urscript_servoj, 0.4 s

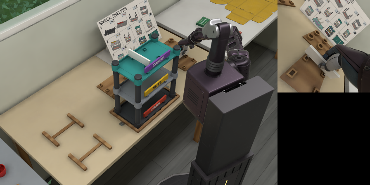R joints 79 41 -119 49 -44 25 140, 624 -312 63, 0 0 -100, 92 39 0, 3, tips 13 32 105, 18 49 106, 3 48 105, -10 45 103, -23 44 92. Torso joints 721. Base. Camera -671 757 1405, 60 -36 -71, -50 -86 1
servoj([1.3825, 0.7227, -2.0702, 0.8478, -0.7607, 0.4427, 2.4380])
rq_move(244)
set_thumb([0.013, 0.032, 0.105])
set_index([0.018, 0.049, 0.106])
set_middle([0.003, 0.048, 0.105])
set_ring([-0.010, 0.045, 0.103])
set_little([-0.023, 0.044, 0.092])
set_torso([0.721])
set_base([0.000, 0.000, 0.0000])

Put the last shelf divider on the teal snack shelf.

servoj([1.5865, 0.7994, -2.1708, 1.0319, -0.8307, 0.4899, 2.5345])
rq_move(255)
set_thumb([0.012, 0.046, 0.100])
set_index([0.017, 0.040, 0.103])
set_middle([0.004, 0.046, 0.104])
set_ring([-0.011, 0.043, 0.102])
set_base([0.000, 0.000, -0.0001])
